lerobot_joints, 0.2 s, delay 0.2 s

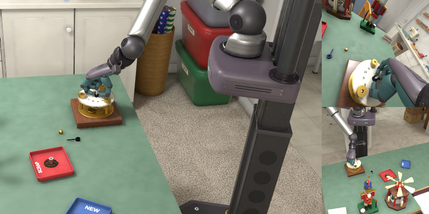R joints 42 73 45 113 34 -43 -69, 527 -10 78, 0 -1 -100, 100 -8 0, 13, tips 17 27 107, 17 66 108, 6 44 72, -10 40 62, -22 40 55. Torso joints 848. Base. Camera 260 1416 977, 2 -84 -54, -99 -9 11
{"j1.pos": 42.4, "j2.pos": 73.2, "j3.pos": 44.7, "j4.pos": 113.3, "j5.pos": 33.7, "j6.pos": -42.6, "j7.pos": -68.9, "grip.pos": 13, "thumb_x.pos": 17.2, "thumb_y.pos": 27.3, "thumb_z.pos": 106.7, "index_x.pos": 17.4, "index_y.pos": 66.1, "index_z.pos": 107.8, "middle_x.pos": 6.2, "middle_y.pos": 43.9, "middle_z.pos": 72.2, "ring_x.pos": -10.0, "ring_y.pos": 40.5, "ring_z.pos": 61.9, "little_x.pos": -22.0, "little_y.pos": 40.0, "little_z.pos": 55.4, "t1.pos": 847.6, "forward.pos": 0.0, "left.pos": 0.0, "turn_left.pos": 0.0}

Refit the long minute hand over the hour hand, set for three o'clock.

{"j1.pos": 30.5, "j2.pos": 75.0, "j3.pos": 51.1, "j4.pos": 110.5, "j5.pos": 49.9, "j6.pos": -63.5, "j7.pos": -56.3, "grip.pos": 13, "thumb_x.pos": 17.2, "thumb_y.pos": 27.5, "thumb_z.pos": 106.7, "index_x.pos": 17.1, "index_y.pos": 66.2, "index_z.pos": 107.7, "middle_x.pos": 6.2, "middle_y.pos": 43.5, "middle_z.pos": 73.7, "ring_x.pos": -10.0, "ring_y.pos": 40.4, "ring_z.pos": 65.2, "little_x.pos": -21.2, "little_y.pos": 39.4, "little_z.pos": 57.6, "t1.pos": 848.0, "forward.pos": 0.0, "left.pos": 0.0, "turn_left.pos": 0.0}
